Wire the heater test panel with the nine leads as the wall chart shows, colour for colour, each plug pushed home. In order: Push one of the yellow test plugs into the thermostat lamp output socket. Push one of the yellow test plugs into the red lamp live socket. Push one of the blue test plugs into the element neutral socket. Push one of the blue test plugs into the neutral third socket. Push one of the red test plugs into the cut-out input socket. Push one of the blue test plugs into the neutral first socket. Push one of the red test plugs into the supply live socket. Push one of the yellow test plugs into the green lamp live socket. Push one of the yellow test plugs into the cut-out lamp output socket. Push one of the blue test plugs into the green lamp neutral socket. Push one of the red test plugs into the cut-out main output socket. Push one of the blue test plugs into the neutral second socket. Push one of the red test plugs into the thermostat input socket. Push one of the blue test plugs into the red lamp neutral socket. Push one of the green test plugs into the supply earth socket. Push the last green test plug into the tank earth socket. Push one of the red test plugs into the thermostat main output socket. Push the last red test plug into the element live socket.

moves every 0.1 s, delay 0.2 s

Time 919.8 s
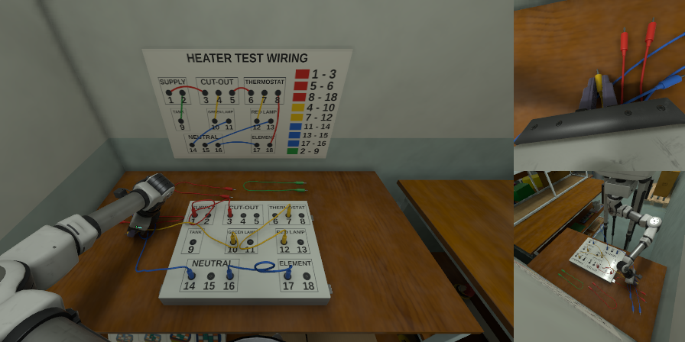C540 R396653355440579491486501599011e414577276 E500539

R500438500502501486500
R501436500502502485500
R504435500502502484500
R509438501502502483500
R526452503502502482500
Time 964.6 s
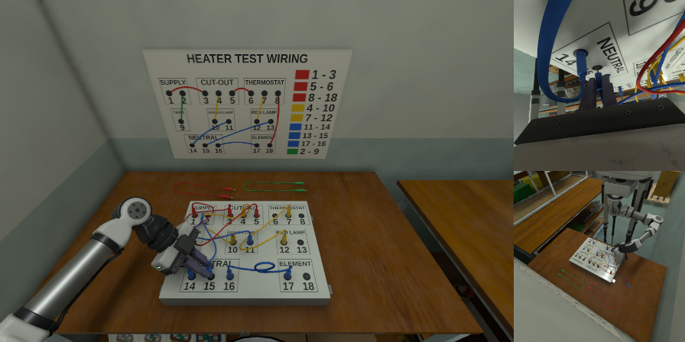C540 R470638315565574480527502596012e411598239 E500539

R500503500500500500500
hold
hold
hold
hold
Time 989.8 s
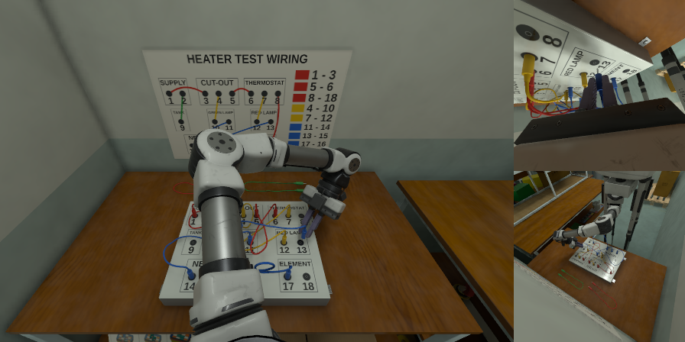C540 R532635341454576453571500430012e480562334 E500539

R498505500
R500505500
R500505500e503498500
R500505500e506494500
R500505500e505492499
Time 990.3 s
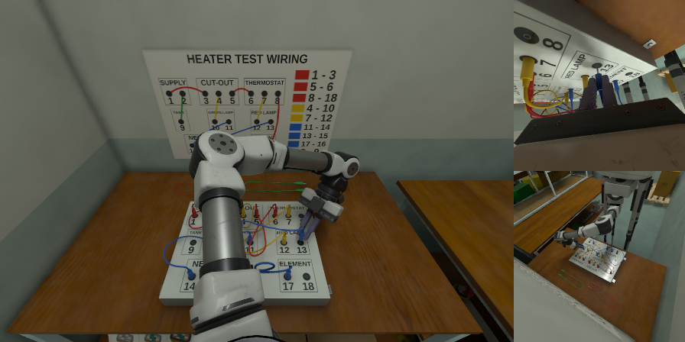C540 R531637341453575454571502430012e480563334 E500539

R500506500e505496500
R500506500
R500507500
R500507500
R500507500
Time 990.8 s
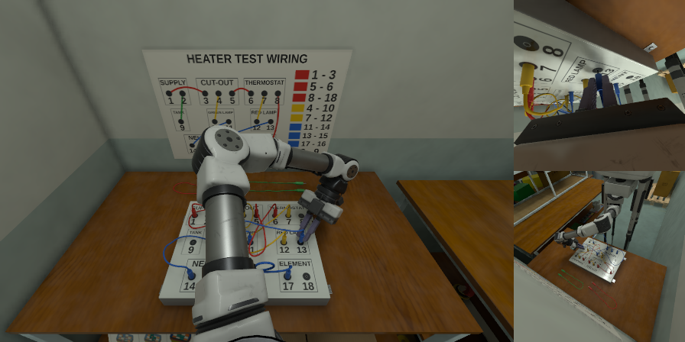C540 R532639341453575454571502430012e483560334 E500539

R499508500
R499510500
R499511500
R499511500
R499512500
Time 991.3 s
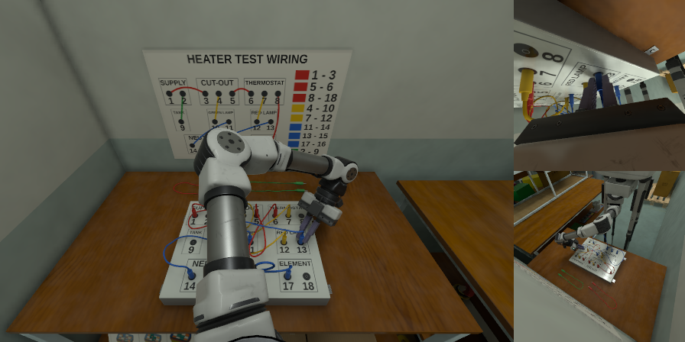C540 R532642341452575454571502430012e483561334 E500539

hold
R500501501500500500500
hold
R500501500501500499500
hold
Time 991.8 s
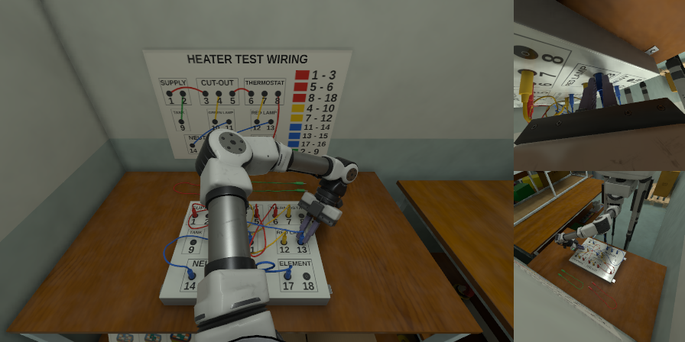C540 R532641341452574453571502430012e484562334 E500539

hold
hold
R500501500500500500517
hold
hold
hold
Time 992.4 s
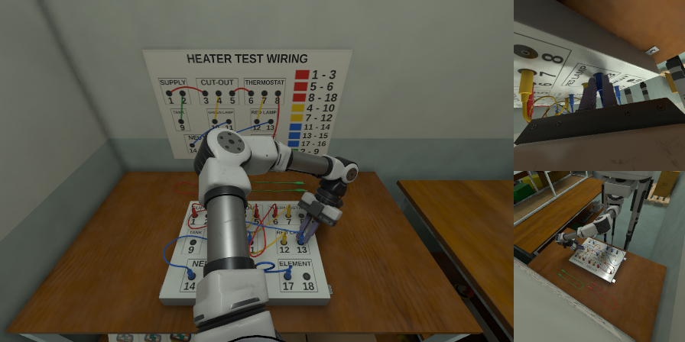C540 R532641341452575454571502430012e483562334 E500539

hold
hold
R505490506500500499500
R511478511500500498500
R513463513502502497500
R511452512505505494500
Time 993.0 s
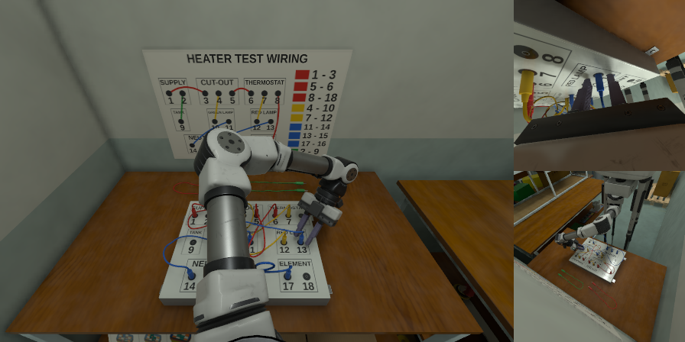C540 R532640341452575454571502430029e484561334 E500539

R507445512509509489500
R502446516513512485515
R500459530514514483500
R499474544514515482500
R499488552512515481500e473513497
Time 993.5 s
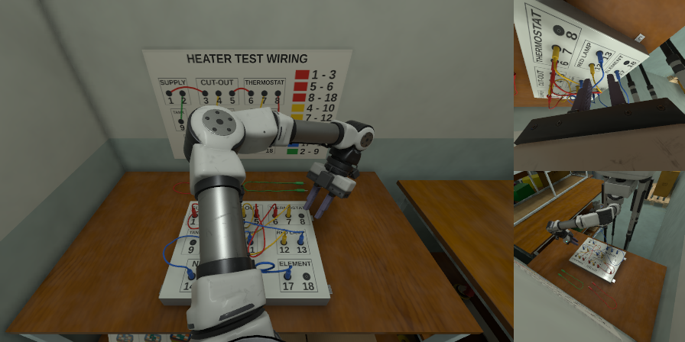C540 R537617349461586469563500422029e480547329 E500539

R498495553512514480500e472523501
R498499552511514479500
R498499552510515478500
R499500552508515478500
R499501552507514477500
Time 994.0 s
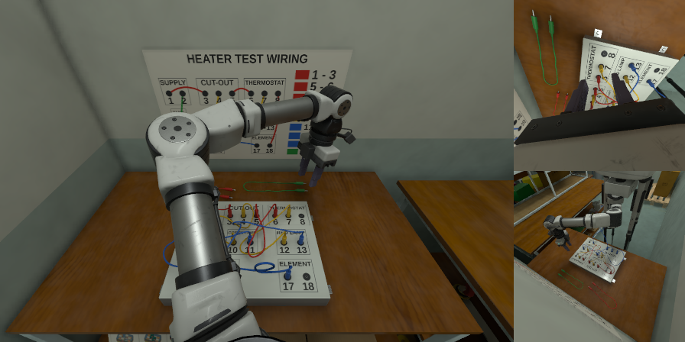C540 R536609373489599496541501409044e467551326 E500539

R498505552507514477500
R498512550506514477500
R498526542504514478500
R499538531502513479500
R500542517501511482500
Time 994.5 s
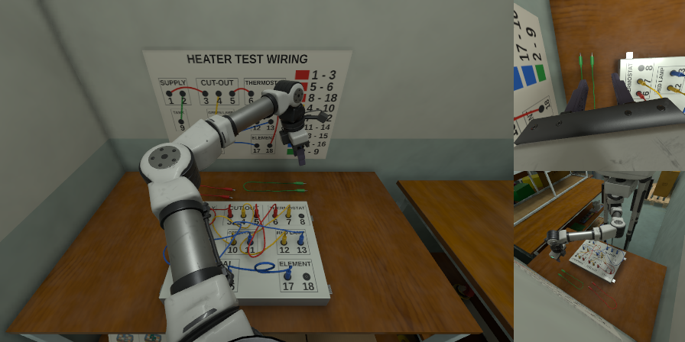C540 R535611399529596505516501401044e461568328 E500539

R501539507501508485500
R500531501501505490500
R500524500500504493500
R500515500
R500510500
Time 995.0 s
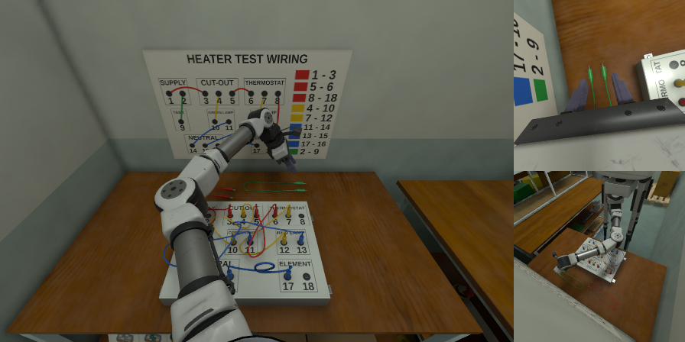C540 R535629408556583499498500400044e460589329 E500539

hold
hold
hold
R505511499499500500479
R512525498
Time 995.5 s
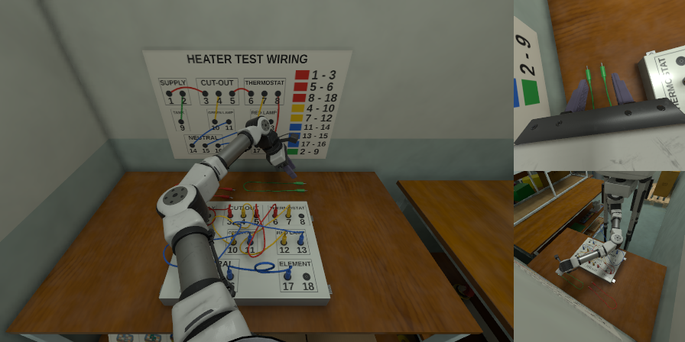C540 R535634408558581498496500400044e460592329 E500539

R519544497
R521553497
R516544497
R509526499500500500500
R503511500
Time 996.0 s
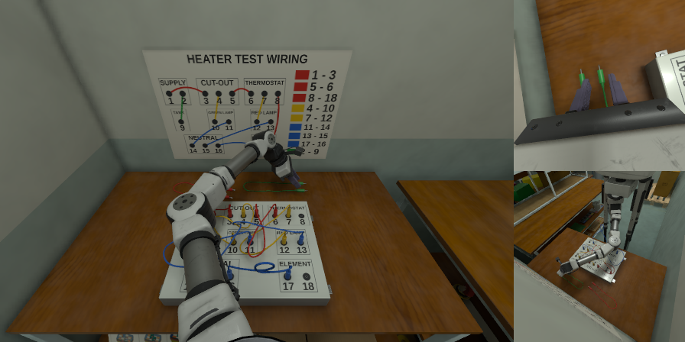C540 R542649406558581497496499400026e464600329 E500539

R501506500
hold
R500501500500500501477
hold
hold
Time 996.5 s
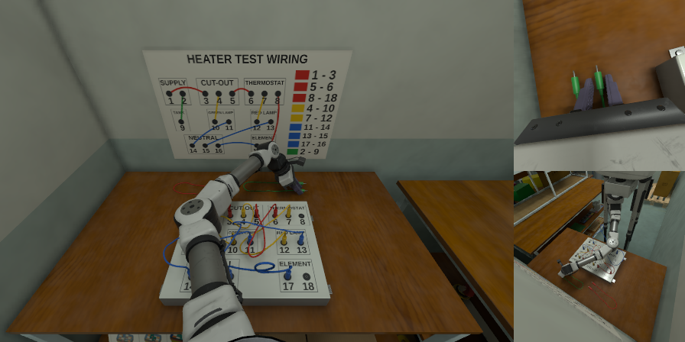C540 R544657406558581497496499400023e466603329 E500539

hold
hold
hold
hold
hold
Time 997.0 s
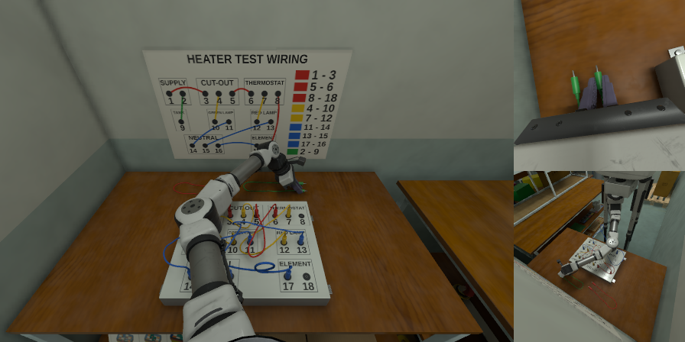C540 R544657406557582496495499400011e466603329 E500539

R500484500
R500466500500502501500
R500449499501507506500
R501442498502512512500
R501437498503516516500
R500435498503518518500
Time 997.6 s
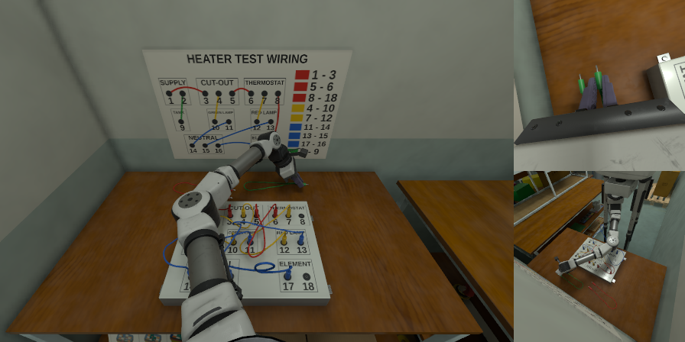C540 R544645406555584495492499400011e466596331 E500539

R495436496505519519500
R488439492507519519500
R473452485508520519500
R458467478509520519500
R447484474510520518500
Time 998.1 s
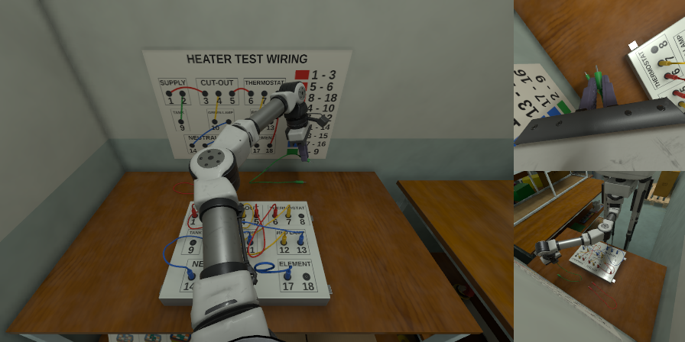C540 R541613404524597490462500408011e479570335 E500539

R443495473512520517500
R443501473513520516500
R443502473514519516500
R443502472514519514500
R443502472515520513500
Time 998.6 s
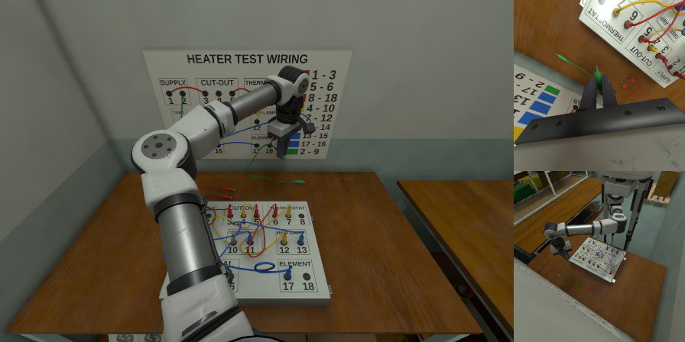C540 R516603392492599508431500427011e458557324 E500539

R443502473517520512500
R442502473518520511500
R441502472518520509500
R441504472518519507500
R443515474518519505500
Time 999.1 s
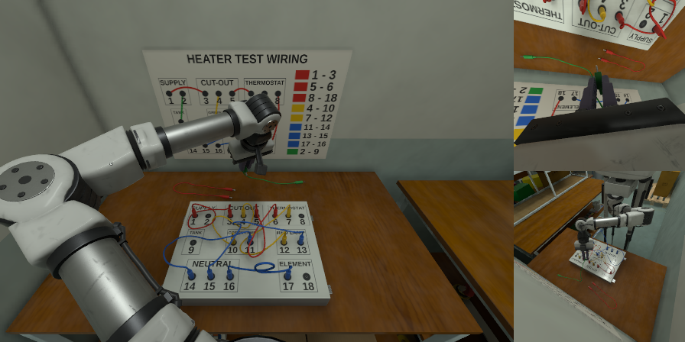C540 R487604378479588542410499456011e429553296 E500539

R449527477518518504500
R464541484517516503500
R481548491515514502500
R493550497511510501500
R498545499507507501500e501549480
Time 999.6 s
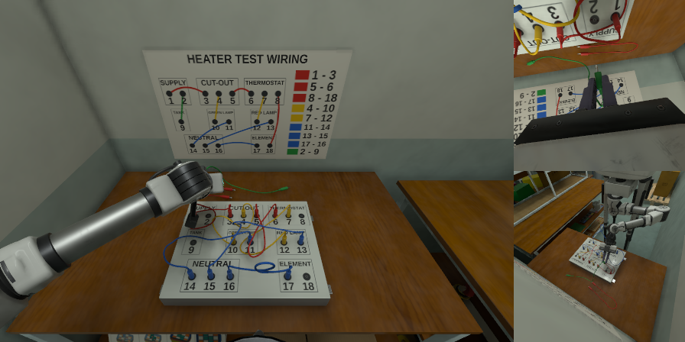C540 R461614366491568572401500488011e410572253 E500539

R499533500e502535491
R499522500501501500500e502520496
R499511500e501506500
hold
hold
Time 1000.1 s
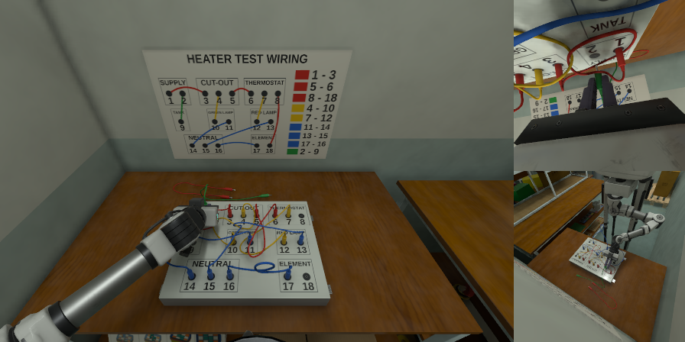C540 R459633365499559580400499499011e410593242 E500539

hold
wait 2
R500501501
R500502502499500499500
R500504503499500498500
R500505502
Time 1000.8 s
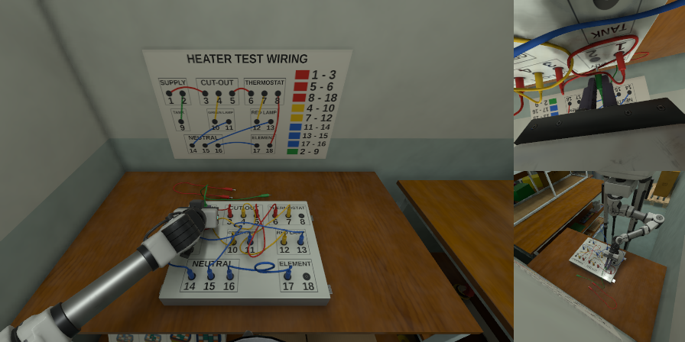C540 R459634365499559580400499499011e410593242 E500539

R500505501
R500505500
R499506500
R499506500
R500506500
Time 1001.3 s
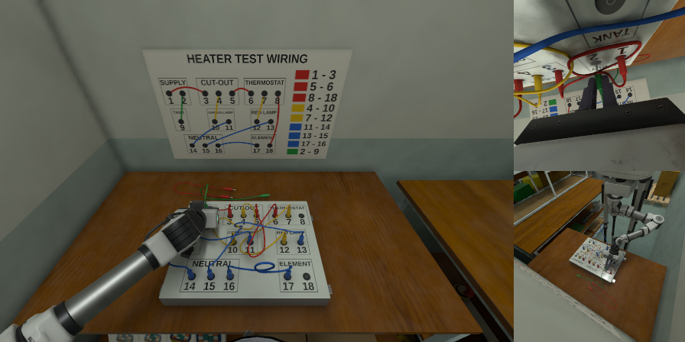C540 R459636366500560580400501499011e410594243 E500539

R500506500
R500507499
R500508500
R500510500
R500509500
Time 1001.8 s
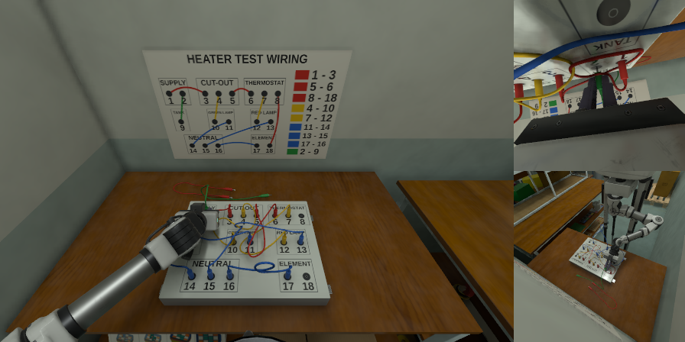C540 R459638366500559581400501499011e410597243 E500539

R499510500
R499512500
R499514500
R500513500
R500513500
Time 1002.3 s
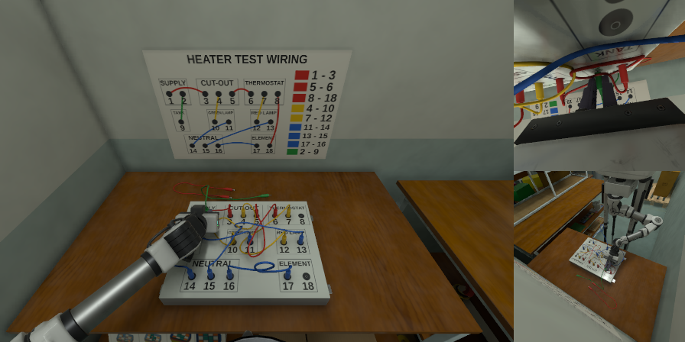C540 R459641366500558581400501499011e411599242 E500539

hold
R500502501499500500500
hold
R500502501499500500500
hold
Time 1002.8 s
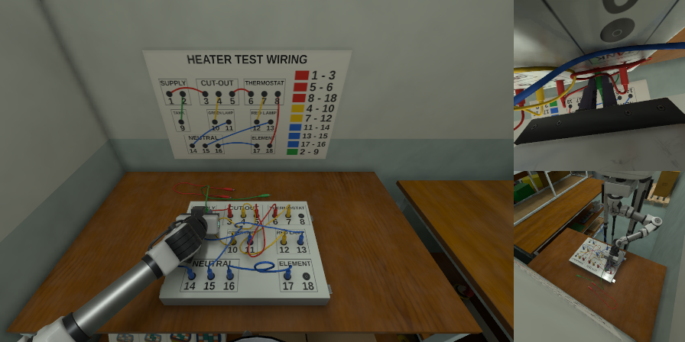C540 R459641366500557582400500500011e411600242 E500539

hold
hold
R500500500
hold
hold
hold
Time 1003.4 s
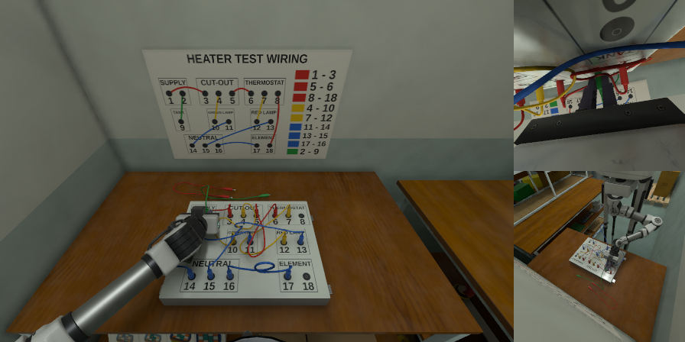C540 R459641366500558582400500500011e411600241 E500539

R500501500500500500518
hold
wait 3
R500500501
hold
hold
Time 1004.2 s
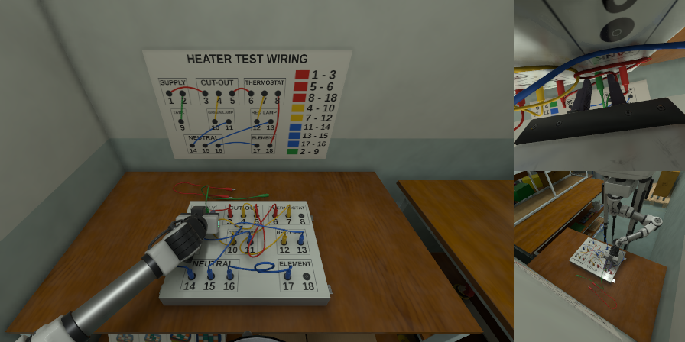C540 R459641366500558582400500500029e411600241 E500539

hold
R500493490
R500483480
R499468477496497500500
R500456482491493499500
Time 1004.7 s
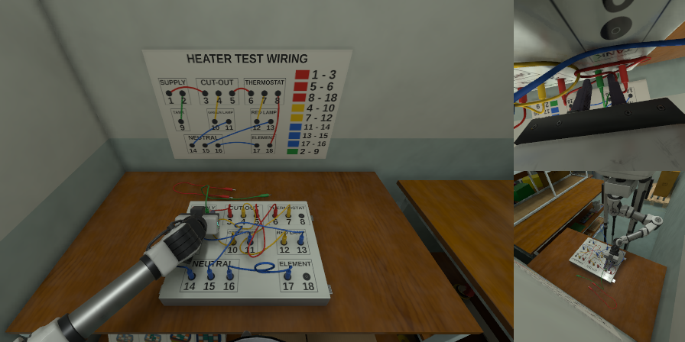C540 R459639363500558582400500500029e411599240 E500539

R504450492485488499500e496438529
R508451502481484498515e501435550
R517460515479483496500
R526471525479482495500
R532482530480482494500
